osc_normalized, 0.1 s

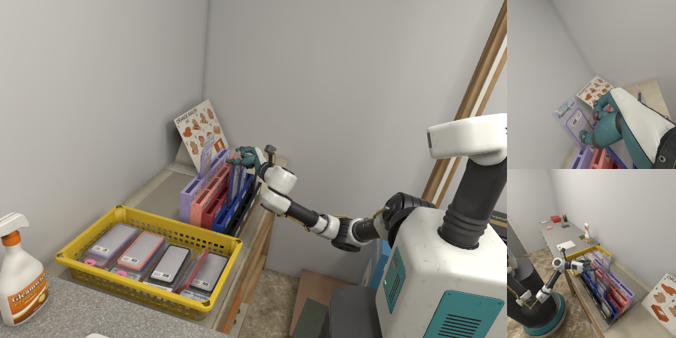R 518 -485 1153, 95 -14 -26, -8 -97 23, 40, tips 17 20 125, 21 42 63, 2 108 125, -10 38 59, -21 38 54. Base. Camera 339 554 1650, 9 -89 -45, -98 -16 13

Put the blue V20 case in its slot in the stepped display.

[-0.001, 0.005, -0.013, 0.000, 0.000, 0.000, 0.47, 0.000, 0.000, 0.000, 0.000, 0.000, 0.000, 0.000, 0.000, 0.000, 0.000, 0.000, 0.000, 0.000, 0.000, 0.000, 0.000, 0.000, 0.000]
